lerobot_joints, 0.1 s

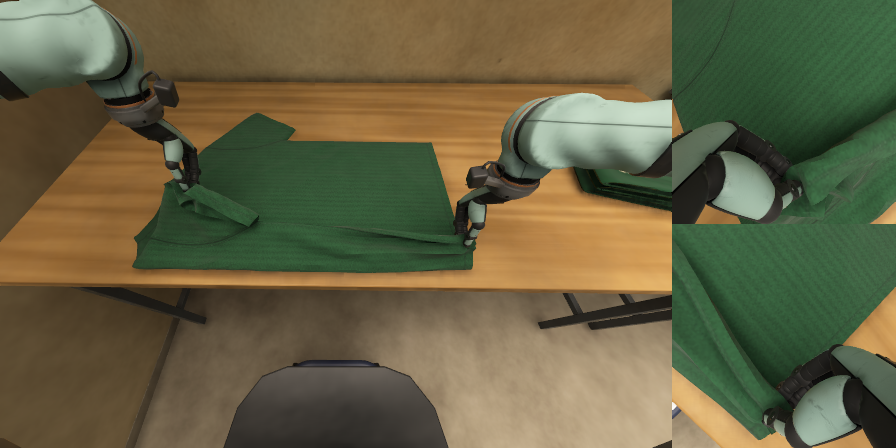R joints 107 85 -92 124 129 -92 86, 407 -239 62, -65 0 -76, 76 -1 -65, 0, tips 15 36 102, 18 49 105, 5 49 105. L joints 113 80 -91 102 144 -106 77, 481 267 124, -68 0 -74, -74 0 68, 0, tips 15 -39 101, 18 -51 105, 5 -47 103. Torso joints 135. Base. Head 0 42. Camera 217 0 426, 53 0 -85, 0 -100 0
{"right_j1.pos": 107.3, "right_j2.pos": 84.8, "right_j3.pos": -92.1, "right_j4.pos": 123.6, "right_j5.pos": 129.3, "right_j6.pos": -91.9, "right_j7.pos": 86.4, "right_grip.pos": 0, "right_thumb_x.pos": 15.0, "right_thumb_y.pos": 35.8, "right_thumb_z.pos": 102.4, "right_index_x.pos": 17.9, "right_index_y.pos": 48.6, "right_index_z.pos": 104.9, "right_middle_x.pos": 5.5, "right_middle_y.pos": 48.6, "right_middle_z.pos": 104.8, "left_j1.pos": 112.8, "left_j2.pos": 79.9, "left_j3.pos": -90.5, "left_j4.pos": 101.6, "left_j5.pos": 144.1, "left_j6.pos": -106.4, "left_j7.pos": 77.0, "left_grip.pos": 0, "left_thumb_x.pos": 15.3, "left_thumb_y.pos": -39.4, "left_thumb_z.pos": 101.2, "left_index_x.pos": 17.8, "left_index_y.pos": -50.5, "left_index_z.pos": 105.1, "left_middle_x.pos": 4.7, "left_middle_y.pos": -47.1, "left_middle_z.pos": 103.4, "t1.pos": 135.4, "forward.pos": 0.0, "left.pos": 0.0, "turn_left.pos": 0.0, "pan.pos": 0.1, "tilt.pos": 42.0}

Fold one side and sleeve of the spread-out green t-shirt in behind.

{"right_j1.pos": 106.8, "right_j2.pos": 82.5, "right_j3.pos": -92.7, "right_j4.pos": 119.7, "right_j5.pos": 132.3, "right_j6.pos": -93.3, "right_j7.pos": 84.6, "right_grip.pos": 0, "right_thumb_x.pos": 19.0, "right_thumb_y.pos": 68.2, "right_thumb_z.pos": 81.1, "right_index_x.pos": 16.2, "right_index_y.pos": 23.8, "right_index_z.pos": 91.1, "right_middle_x.pos": 4.5, "right_middle_y.pos": 35.5, "right_middle_z.pos": 97.5, "left_j1.pos": 109.9, "left_j2.pos": 74.8, "left_j3.pos": -91.1, "left_j4.pos": 93.9, "left_j5.pos": 144.2, "left_j6.pos": -106.5, "left_j7.pos": 73.6, "left_grip.pos": 0, "left_thumb_x.pos": 18.2, "left_thumb_y.pos": -68.3, "left_thumb_z.pos": 81.2, "left_index_x.pos": 16.3, "left_index_y.pos": -23.9, "left_index_z.pos": 90.8, "left_middle_x.pos": 4.4, "left_middle_y.pos": -37.2, "left_middle_z.pos": 98.2, "t1.pos": 135.4, "forward.pos": 0.1, "left.pos": 0.0, "turn_left.pos": 0.0, "pan.pos": 0.0, "tilt.pos": 41.9}
